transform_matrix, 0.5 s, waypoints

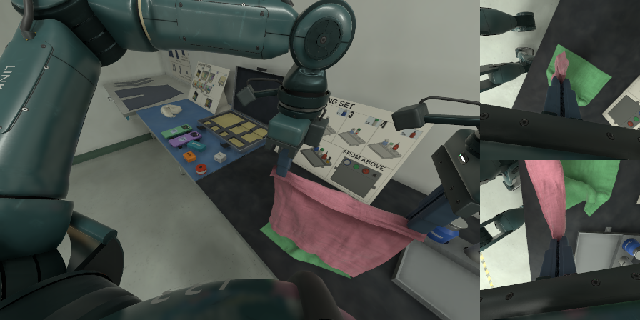R 314 -171 260, 1 1 -100, 97 -23 1, 2. L 360 31 258, 0 2 -100, 97 -23 0, 2. Base. Camera 109 30 476, 72 27 -64, 35 -94 0
right matrix: 0.230 0.973 0.009 0.314 0.973 -0.230 0.005 -0.171 0.007 0.008 -1.000 0.260; gripper: 0.002
left matrix: 0.231 0.973 0.004 0.360 0.973 -0.231 0.018 0.031 0.018 0.000 -1.000 0.258; gripper: 0.002
base: 0.000 0.000 0.000

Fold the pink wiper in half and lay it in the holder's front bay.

right matrix: 0.173 0.985 0.004 0.282 0.985 -0.173 -0.003 -0.211 -0.002 0.005 -1.000 0.261; gripper: 0.001
left matrix: 0.172 0.985 0.003 0.316 0.985 -0.172 0.011 -0.006 0.011 0.001 -1.000 0.260; gripper: 0.001
